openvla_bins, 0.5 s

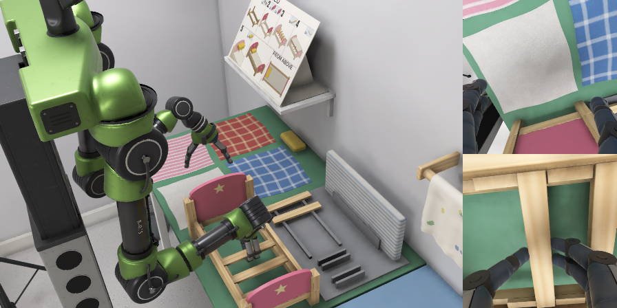R 51 298 1627, 8 79 61, 41 53 -74, 23, tips 0 -20 145, 12 20 146, -12 20 146. L -80 25 1838, 8 79 61, 100 -5 -6, 126, tips 0 75 145, 12 -74 147, -12 -74 147. Base. Camera 1292, -8 -79 -61

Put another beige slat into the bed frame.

128 128 128 128 128 128 65 128 117 131 128 139 130 128 138 130 128 128 128 128 128 128 255 128 128 128 128 128 128 128 128 128 128 128 128
